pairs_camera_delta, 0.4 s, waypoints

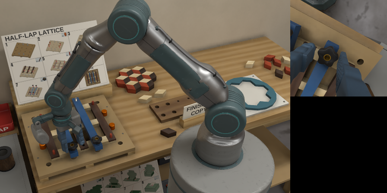R -291 190 1355, -2 79 61, -81 34 -47, 47. Base. Camera 1077, 2 -80 -60

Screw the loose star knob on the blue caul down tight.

position x=+17 y=+6 z=-7 rotation rx=+1.3 ry=-41.1 rz=-31.3 | base forward=+0 left=+0 turn_left=+0.0
